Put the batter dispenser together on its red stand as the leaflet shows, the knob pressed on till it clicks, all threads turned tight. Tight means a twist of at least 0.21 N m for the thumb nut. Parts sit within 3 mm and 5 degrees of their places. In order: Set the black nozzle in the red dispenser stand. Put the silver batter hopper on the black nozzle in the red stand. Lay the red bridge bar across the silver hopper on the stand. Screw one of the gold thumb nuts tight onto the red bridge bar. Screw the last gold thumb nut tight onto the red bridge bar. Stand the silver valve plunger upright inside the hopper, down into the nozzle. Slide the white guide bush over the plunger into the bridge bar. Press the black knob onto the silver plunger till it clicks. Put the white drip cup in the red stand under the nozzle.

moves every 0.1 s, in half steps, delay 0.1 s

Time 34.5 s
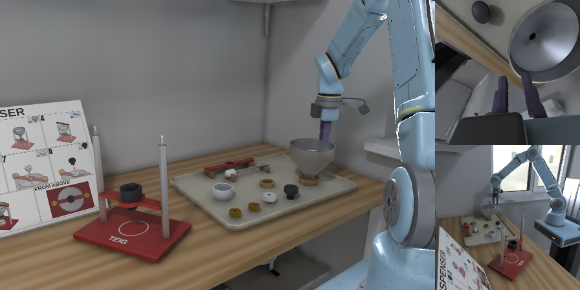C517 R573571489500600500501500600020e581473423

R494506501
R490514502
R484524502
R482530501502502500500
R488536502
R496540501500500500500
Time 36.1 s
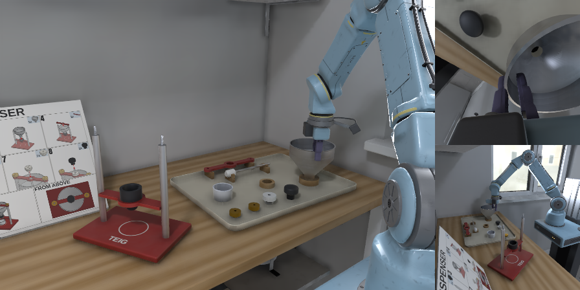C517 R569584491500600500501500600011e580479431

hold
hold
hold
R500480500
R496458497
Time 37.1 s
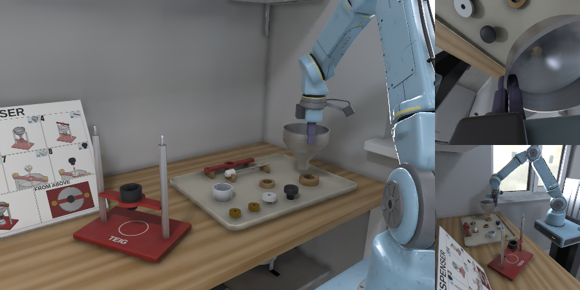C517 R559570487500600500508500600003e575472422

R387448456500520500500
R391448457500520500500
R391448457500520500500
R389452457500520500500
R385456456500520500500
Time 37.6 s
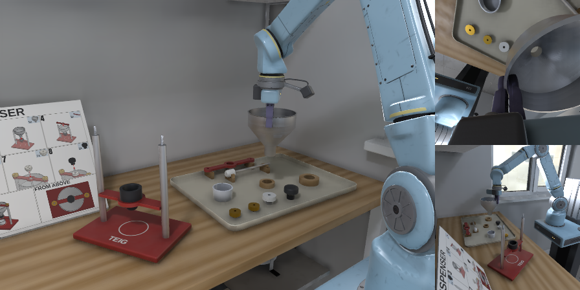C517 R529555476500600500527500596003e562466412

R382462453500520498500
R382470453500520498500
R380480453500520500500
R384488454502520500500
R380496453502520500500e443522505
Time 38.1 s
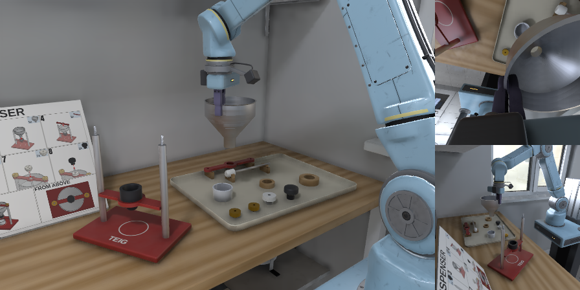C517 R493546462501600499547500588003e545468408

R376502452500520500500
R378506453500520500500
R384508452500518500500
R393510443500516500500
R412510440500512500500
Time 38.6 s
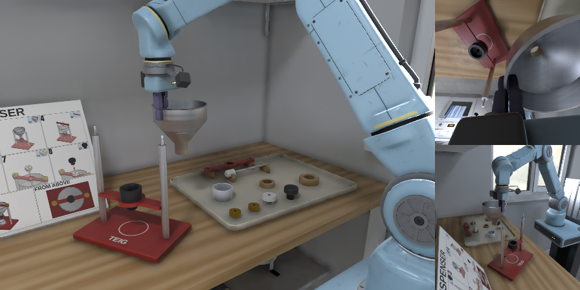C517 R463547451501600499561500579003e529476409

R432510431502508500500
R449512425502504500500
R461510423
R467510424
R474508435
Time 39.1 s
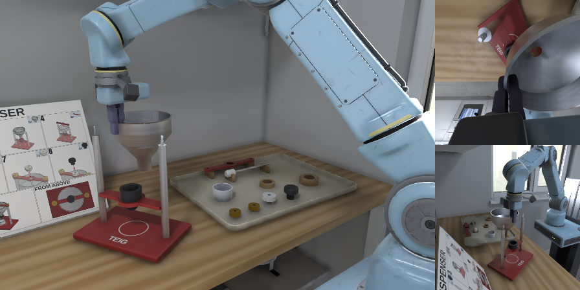C517 R445550432501600500566500575003e518480402

R481506455
R490502476
hold
hold
hold
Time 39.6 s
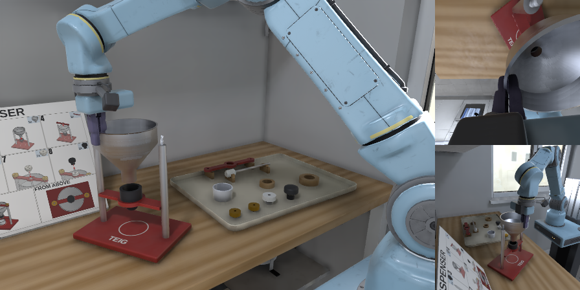C517 R440552421501600500566500575003e515480398

hold
R502504500
R502508502
R502510502
R502510500502500500500
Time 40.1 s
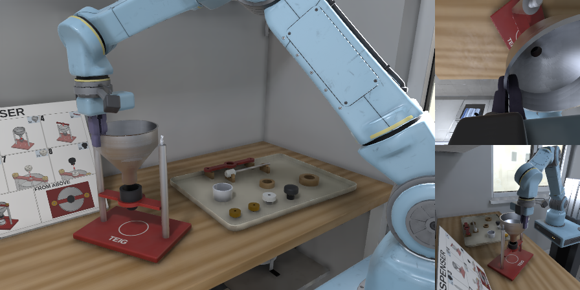C517 R440553422500600500566500575003e515480398

R502508500
R502508500
R502508502
R500510500
R500510500
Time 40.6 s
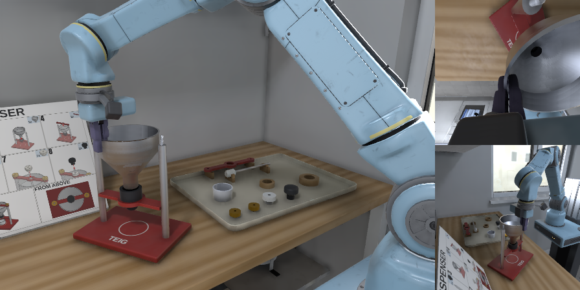C517 R440556422500600500566500575003e515480399

R500510500
R500508500
R500508500
R500510500
R500510500
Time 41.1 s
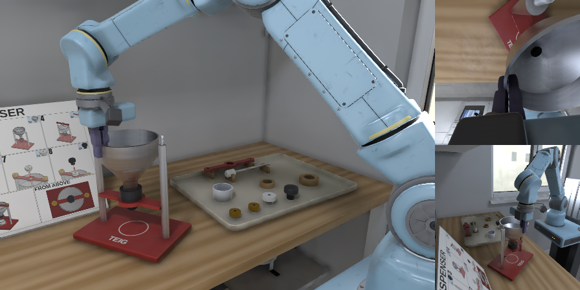C517 R440559422500600500566500575003e514481399

R500508500
R502508500
R502508500
R500508500
R500508500
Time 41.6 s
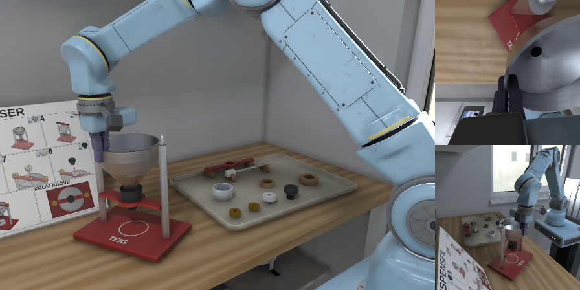C517 R440561422500600501566500575003e514481399

R500498500
hold
hold
R500500500
hold
hold
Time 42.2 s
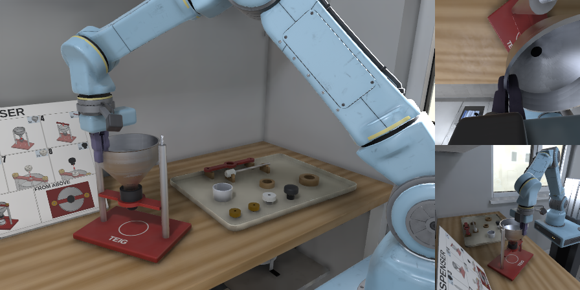C517 R440561422500600500566500575003e513481399

R500500500500500502510
hold
hold
hold
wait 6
R498482498
